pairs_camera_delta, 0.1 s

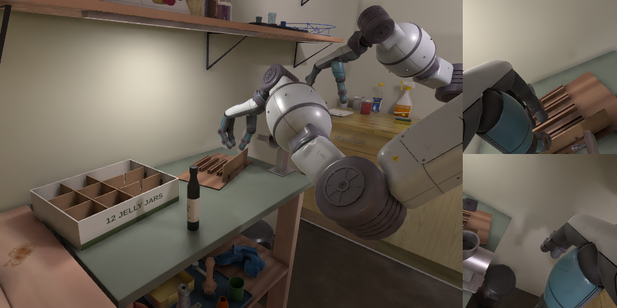R 318 -201 999, -5 94 34, -66 -29 69, 119, tips 21 -14 152, 30 130 154, 6 130 155. L 18 -35 974, -12 92 38, 89 26 -37, 15, tips 21 -40 153, 30 -76 154, 6 -76 154. Base. Camera 408, 5 -94 -34

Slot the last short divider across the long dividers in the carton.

R: position x=+0 y=+0 z=+0 | L: position x=-1 y=+21 z=+8 rotation rx=+0.1 ry=+0.0 rz=+0.0 grip=-1 thumb thumb_x=+0 thumb_y=+0 thumb_z=+0 index index_x=+0 index_y=+1 index_z=+0 middle middle_x=+0 middle_y=+0 middle_z=+0 | base forward=+0 left=+0 turn_left=+0.0
